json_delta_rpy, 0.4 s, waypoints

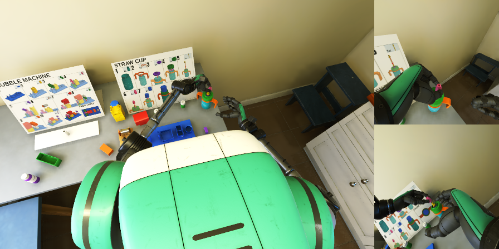R 519 -102 983, 32 92 -24, 94 -33 -1, 81, tips 15 -1 124, 21 95 125, 4 95 125, -13 95 122, -27 93 108. L 627 -36 974, 1 -64 -77, -100 -1 0, 3, tips 15 -35 124, 16 -61 125, 6 -45 62, -10 -43 56, -22 -42 51. Base. Camera -17 25 1849, 44 4 -90, 9 -100 0

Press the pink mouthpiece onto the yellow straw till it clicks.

{"right": {"position": {"x": 0.0, "y": 0.6, "z": 0.5}, "rotation": {"roll": -0.3, "pitch": 0.0, "yaw": -0.1}, "grip": 0.84, "thumb": {"thumb_x": 0.0, "thumb_y": -0.2, "thumb_z": 0.0}, "index": {"index_x": 0.0, "index_y": 0.1, "index_z": 0.0}, "middle": {"middle_x": 0.0, "middle_y": -0.1, "middle_z": 0.0}, "ring": {"ring_x": 0.0, "ring_y": 0.1, "ring_z": 0.0}, "little": {"little_x": -0.9, "little_y": 2.7, "little_z": -0.6}}, "left": {"position": {"x": 2.8, "y": 5.3, "z": -12.1}, "rotation": {"roll": 0.2, "pitch": 0.0, "yaw": 0.0}, "grip": 0.00, "thumb": {"thumb_x": 0.6, "thumb_y": -11.3, "thumb_z": -3.4}, "index": {"index_x": 1.5, "index_y": 10.9, "index_z": -3.2}, "middle": {"middle_x": -0.1, "middle_y": 0.5, "middle_z": 0.7}, "ring": {"ring_x": -0.1, "ring_y": -0.3, "ring_z": -0.2}, "little": {"little_x": 0.4, "little_y": 0.0, "little_z": 0.0}}, "base": {"forward": 0.4, "left": 0.1, "turn_left": 0.0}}
